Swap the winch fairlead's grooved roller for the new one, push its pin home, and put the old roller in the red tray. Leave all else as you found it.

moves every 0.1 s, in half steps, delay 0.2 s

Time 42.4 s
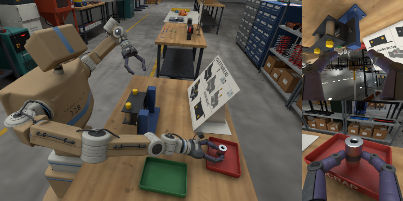C535 R578647367596527507508500400026t500480645i500523646e459611344 L488602468545567441580500561060t500539646i500462647e445579555

Rt500489500i500509500
R493494498t500483500i500515500
R489486499t500487500i500511500
R483474498t500494500i500505500
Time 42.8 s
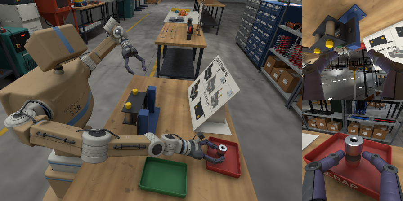C535 R578648366596528507508500400037t500474646i500528647e459612344 L488602468545567441580500561060t500539646i500462647e445579555

R475456497
R466440496
R459422496
R455414497
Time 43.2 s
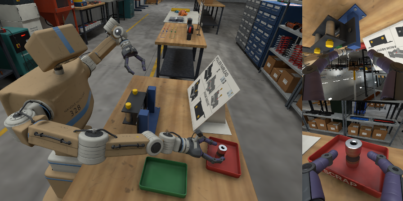C535 R575643366596527507508500400059t500462646i500538647e457608340 L488602468545567441580500561060t500539646i500462647e445579555

R455416497
R460428498
R470444498
R482466499
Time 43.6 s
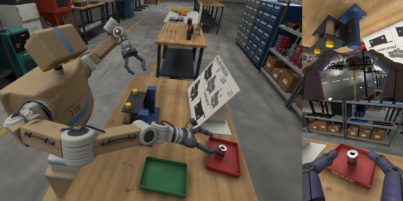C535 R567628366596527507508500400059t500462646i500538647e452596331 L488602468545567441580500561060t500539646i500462647e445579555

R490482500
hold
hold
hold
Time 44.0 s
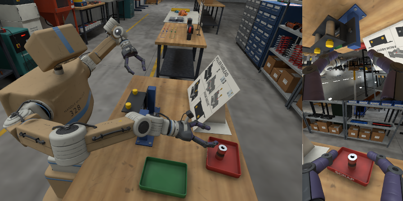C535 R563620366596527507508500400059t500462646i500538647e449591328 L488602468545567441580500561060t500539646i500462647e445579555

hold
hold
R499498498
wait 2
R497496500
hold
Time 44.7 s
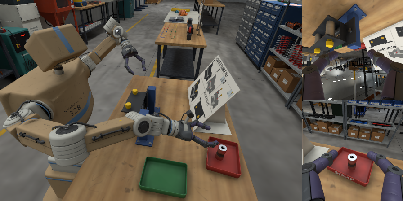C535 R563620365596528507508500400059t500462646i500538647e449591328 L488602468545567441580500561060t500539646i500462647e445579555

hold
hold
hold
hold
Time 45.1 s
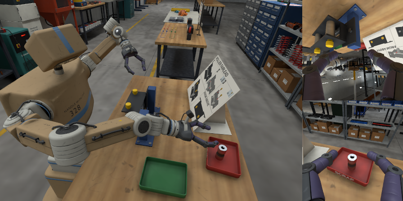C535 R563620365596528507508500400059t500462646i500538647e449591328 L488602468545567441580500561060t500539646i500462647e445579555

hold
hold
